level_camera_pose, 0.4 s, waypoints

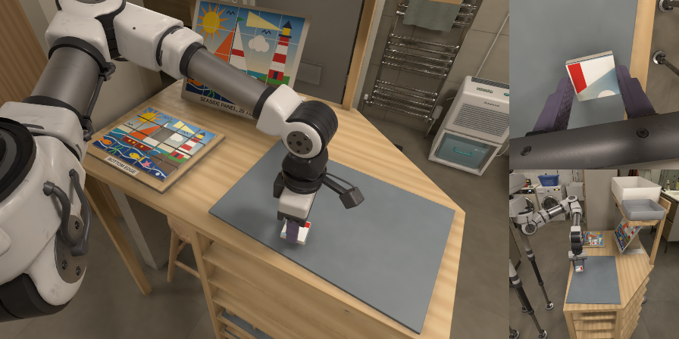R 77 489 354, 0 100 -1, -38 -1 -93, 47. Base. Camera 539, 0 69 72, 100 1 0
R519622339500600499462499407047 B500500500

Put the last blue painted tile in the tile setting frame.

R498621359500600499535499406043
